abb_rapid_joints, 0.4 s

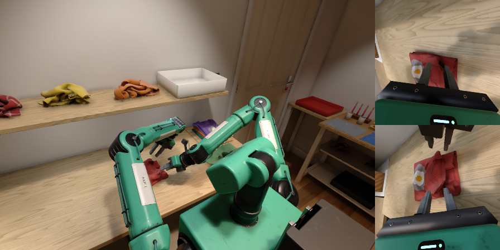R joints 127 28 -121 131 -130 41 -48, 509 10 81, 57 51 -65, 14 -84 -53, 30. L joints 114 -4 -115 70 99 -104 49, 644 7 79, 15 58 -80, -21 -77 -60, 30. Torso joints 396. Base. Camera -118 346 757, 70 -51 -51, -55 -83 7
T_ROB_R: MoveAbsJ [127.5,27.9,-120.7,131.2,-130.1,40.7,-48.1], vmax, fine, tool0;
T_ROB_R: g_MoveTo 30.1;
T_ROB_L: MoveAbsJ [113.9,-3.7,-115.0,70.3,98.6,-104.1,49.2], vmax, fine, tool0;
T_ROB_L: g_MoveTo 30.0;
Set_torso [395.8];
Set_base [0.0,0.0,0.0];

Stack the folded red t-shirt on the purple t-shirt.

T_ROB_R: MoveAbsJ [131.2,20.0,-118.2,128.7,-115.5,51.1,-39.4], vmax, fine, tool0;
T_ROB_R: g_MoveTo 34.0;
T_ROB_L: MoveAbsJ [113.4,4.4,-109.8,77.3,97.4,-95.0,40.1], vmax, fine, tool0;
T_ROB_L: g_MoveTo 34.0;
Set_base [0.0,-0.1,0.0];
